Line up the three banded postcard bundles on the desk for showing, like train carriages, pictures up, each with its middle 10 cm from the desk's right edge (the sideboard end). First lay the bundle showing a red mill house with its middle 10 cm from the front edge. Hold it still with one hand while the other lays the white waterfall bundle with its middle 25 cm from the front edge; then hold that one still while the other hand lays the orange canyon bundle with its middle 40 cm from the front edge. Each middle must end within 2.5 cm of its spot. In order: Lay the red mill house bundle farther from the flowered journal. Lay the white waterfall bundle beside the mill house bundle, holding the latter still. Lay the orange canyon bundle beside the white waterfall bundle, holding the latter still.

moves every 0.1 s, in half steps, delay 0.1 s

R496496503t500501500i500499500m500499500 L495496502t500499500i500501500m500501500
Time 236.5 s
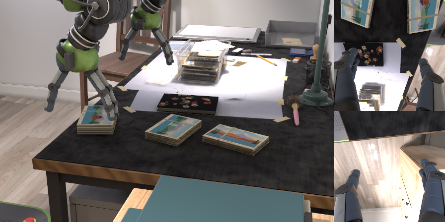C521 R452593489500600500597500475126t500425646i512574647m488574647e394508517 L483593595500600500403500525126t500575645i512426647m488426647e427501622

R502500508499500497500t500505500i500495500m500495500 L497496505496498495500t500495500i500505500m500505500
R512504520497498494500 L494494511491494488500
R521508532497496489500t500504500i500496500m500496500 L491494518486490479500t500495500i500505500m500505500
R530512562496494486500i500501500m500501500 L487492520483488473500t500498500i500501500m500501500
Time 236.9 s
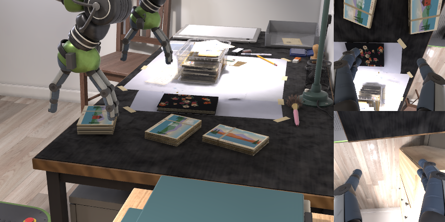C521 R454594490502600499597498475122t500430646i512569647m488569647e394508518 L483593596503600498403504524123t500571646i512431647m488431647e425505624

R533516590496492486500t500506502i500496501m500496501 L487492525479486468500t500494502i500505501m500505501
R530520616496490486500t500502500i500498500m500498500 L487488532475478471500t500498500i500502500m500502500
R527520628498488487500t500506501i500495501m500495501 L487484541474472477500t500494501i500504501m500504501
R517518634499488490500t500514502i500490502m500490502 L488480548473466488500t500489502i500508502m500508502
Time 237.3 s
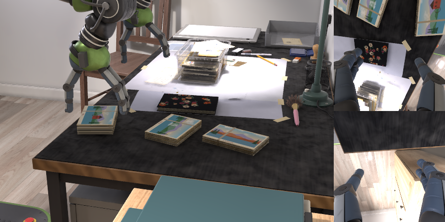C521 R459597504509600497597491480116t500434647i512566647m488566647e393512525 L482592599519597487403521513115t500566646i512434647m488434647e409521633

R510516637500488491500t500501500i500499500m500499500 L487480554473462495500t500500499i500501500m500501500
R501516637500490491500t500506501i500495501m500495501 L488480555473460499500t500504499i500498499m500498499
R494514638501490489500t500491498i500505498m500505498 L486480556474458502500t500507498
R488512637501488489500 L486478556475458505500
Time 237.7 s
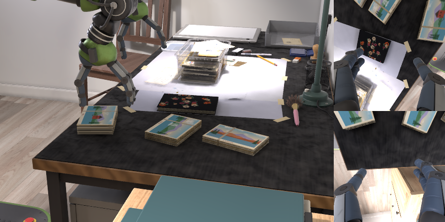C521 R462600525514599497598486486105t500440648i512562648m488562648e389517535 L481589607526594478404525490111t500565646i512436647m488436647e400528641

R482510635503488490500t500493498 L486478556475458505500
R474510633504488493500 L488478555477458508500
R466508631504488493500 L489480553479458509500
R458506629504488493500 L489480553483456511500
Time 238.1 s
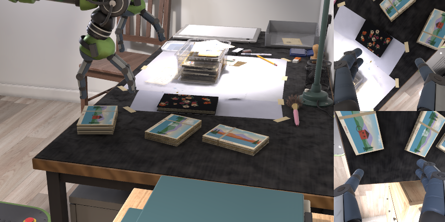C521 R459602547519598499598481492116t500433646i512566647m488566647e383522544 L479586616529592472408518465115t500567646i512434647m488434647e393531647

R451506626506488494500 L488480552484456512500
R448504606504490497500 L487478554484456512500
R452502581504492500500 L487478554485456510500
R465498549 L487478554486454509500
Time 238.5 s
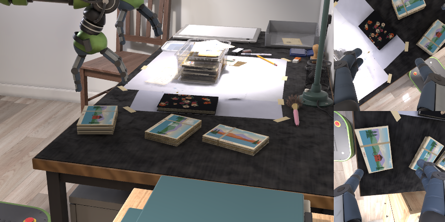C521 R453603566521598502598479497116t500433646i512566647m488566647e375527551 L478583625530591471419508443115t500567646i512434647m488434647e389533651

R480498525502496501500 L488480552489454508500
R491498509 L486480551489454503500
L487478550489454499500
L486480547489456494500
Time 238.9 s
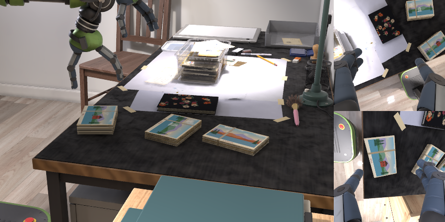C521 R450603571521598503598479499116t500433646i512566647m488566647e371528553 L476579634535590473438501422115t500567646i512434647m488434647e382535654

L488480543491460491500
L489486537494468490500
L490488527498476492500
L494492515498484495500
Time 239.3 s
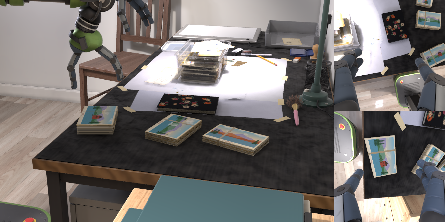C521 R449603571521598503598479499116t500433646i512566647m488566647e371528553 L475577640543587477453500412116t500567646i512434647m488434647e375536654

L496496507
hold
hold
hold
hold
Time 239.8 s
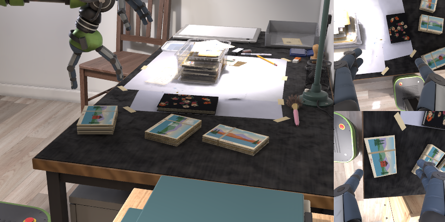C521 R449603571521598503598479499116t500433646i512566647m488566647e372528553 L475576642545587479457500409116t500567646i512434647m488434647e372536654

hold
R496498500 L495498497
hold
hold
R496498498
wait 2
R498502499 L498500499
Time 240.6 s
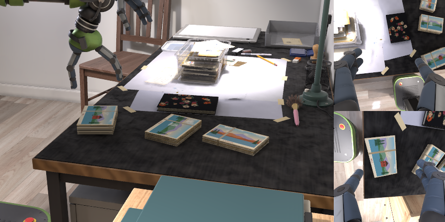C521 R449603571521598503598479499116t500433646i512566647m488566647e371528553 L474576641545587479457500410116t500567646i512434647m488434647e372536654

R498514499e504514500 L498512499e502516501
R498532499e504532500 L498530499e502534501
R498550499e504548500 L496552500e502550501
R498564499e506554501 L498564499e502556501
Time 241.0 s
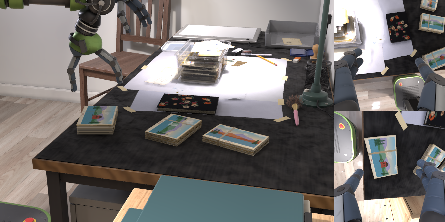C521 R449606571521598503598479499116t500433646i512566647m488566647e371530553 L474579641545587479457500410116t500567646i512434647m488434647e372538654

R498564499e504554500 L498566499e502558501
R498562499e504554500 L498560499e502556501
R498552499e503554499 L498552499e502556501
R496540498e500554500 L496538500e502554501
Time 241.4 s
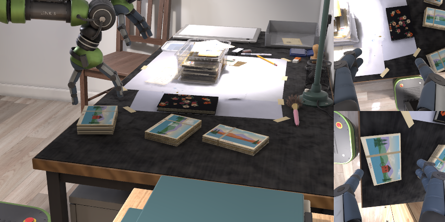C521 R449616571521598503598479499116t500433646i512566647m488566647e372539553 L474590642545587478457500410116t500567646i512434647m488434647e372547654

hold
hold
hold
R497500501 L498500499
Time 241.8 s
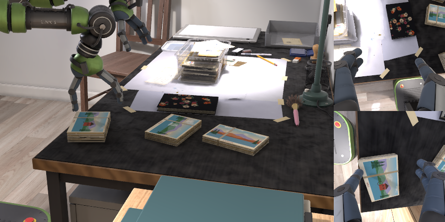C521 R449620570521598503598479499116t500433646i512566647m488566647e371546553 L474593642545587479457500409116t500567646i512434647m488434647e372554654

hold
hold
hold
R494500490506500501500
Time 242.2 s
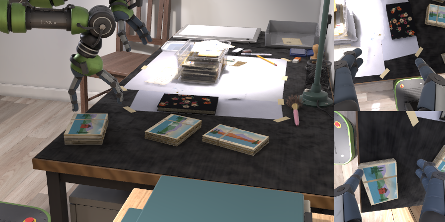C521 R449620571521598503598479499116t500433646i512566647m488566647e371546553 L474593642545587479457500410116t500567646i512434647m488434647e372554654

R491502479515498501500
R484502466524496502500
R482502458530494500500
R480506453535492498500
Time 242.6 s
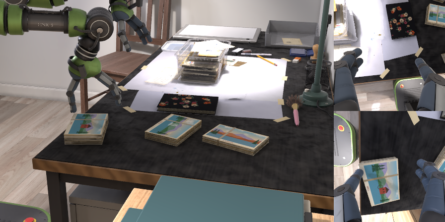C521 R448620568520597511598480499116t500433646i512566647m488566647e370546551 L474593642545587478457500410116t500567646i512434647m488434647e372554654

R478512452534492500500
R483518457531494505500
R485526465525496513500
R491536475516498517500
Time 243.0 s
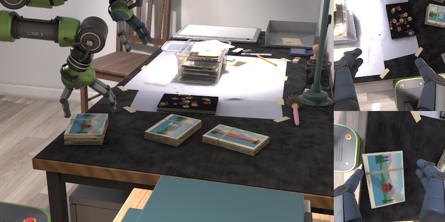C521 R445622561518594529598481499116t500433646i512566647m488566647e367548545 L474593642545587479457500410116t500567646i512434647m488434647e372554654

R494540486507498520500
R498540492501500519500
R497534496499500515500
R498524499
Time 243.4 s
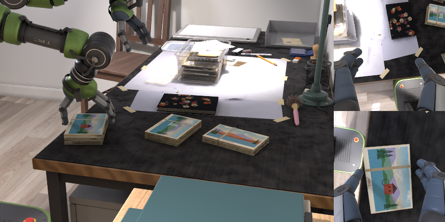C521 R444629559508594534600492499116t500433646i512566647m488566647e375544543 L474593642545587479457500410116t500567646i512434647m488434647e372554654

R496516500500500504500
R497508501
hold
hold
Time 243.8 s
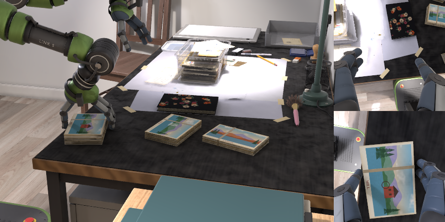C521 R444632559505594534600495499116t500433646i512566647m488566647e380541543 L474593642545587479457500410116t500567646i512434647m488434647e372554654

Rt500504500i500496500m500496500
Rt500512500i500488500m500488500
Ri500488500m500488500
Ri500494500m500494500
Rt500503501i500498501m500498501
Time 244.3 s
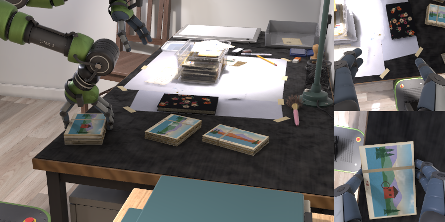C521 R444632559505594534600495499099t500442646i512557647m488557647e380541543 L474593642545587479457500410116t500567646i512434647m488434647e372554654

Rt500511501i500492501m500493501
Rt500519501i500485501m500486501
Rt500520501i500485501m500485501
R498496499t500521499i500482500m500482500
R498484499500500496500
R496468498501500489500
R496452500501500480500t500521500
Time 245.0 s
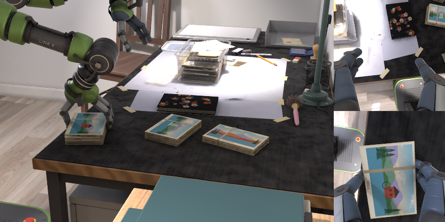C521 R444631559506594534600494499095t500444645i512556647m488555647e380541543 L474594642545587479457500410116t500567646i512434647m488434647e372554654

R494442499503500474500
R494446499504500472500
R494456499503500477500
R496472498
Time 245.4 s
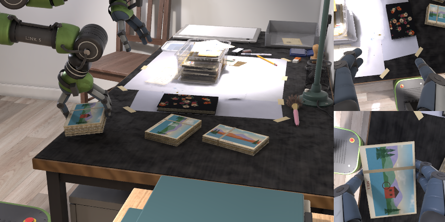C521 R444623559518592535598481499095t500444645i512556647m488555647e368547543 L474593642545587479457500410116t500567646i512434647m488434647e372554654

R498484499502500492500
hold
hold
hold
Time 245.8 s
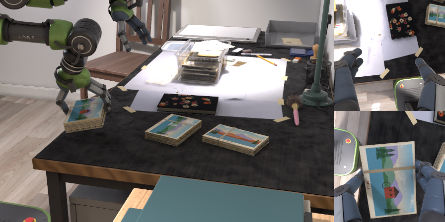C521 R444620559523590536597476499095t500444645i512556647m488555647e363549543 L474594642545587479457500410116t500567646i512434647m488434647e372554654

hold
R496498495499492497500
R497498489500482496500
R496498482499472493500
R494498477498464492500
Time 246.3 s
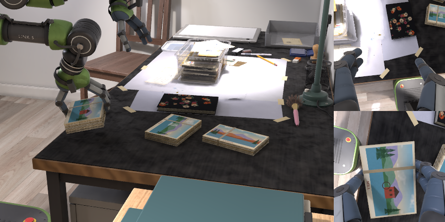C521 R443620558522590538597475504095t500444645i512556647m488555647e363549543 L474593642545587479457500410116t500567646i512434647m488434647e372554654

R494498474496460491500
R492498473495456493500
R493498471493454496500
R493498471491452500500
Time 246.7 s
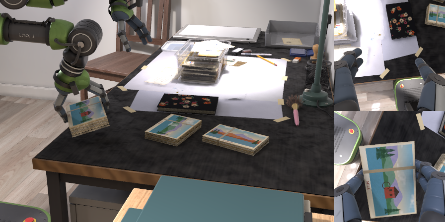C521 R443620554517590540592471525095t500444645i512556647m488555647e364549542 L474593642545587479457500410116t500567646i512434647m488434647e372554654

R494498469490452501500
R496498470489452503500
R495498472489454508500
R496496473489454512500
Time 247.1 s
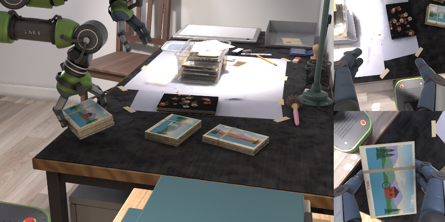C521 R442621549506592539583473550095t500444645i512556647m488555647e368547542 L474593642545587479457500410116t500567646i512434647m488434647e372554654

R496496473489454517500
R496498473490454519500
R496498473491456518500
R496496473491454516500
